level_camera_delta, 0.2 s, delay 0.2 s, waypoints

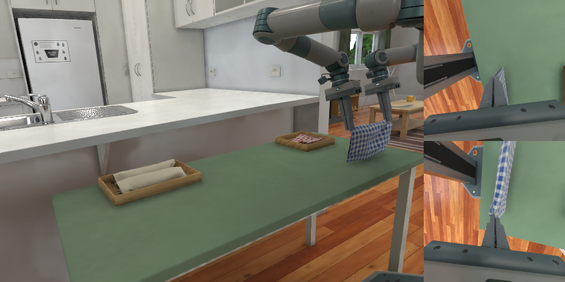R 745 256 1226, 15 96 -26, -47 30 83, 2. L 523 255 1099, 15 95 -26, -47 30 83, 2. Base. Camera 413, -1 25 97, 100 5 0

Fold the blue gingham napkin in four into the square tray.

R500495500498500499503 L499495500500500501500 B500500500
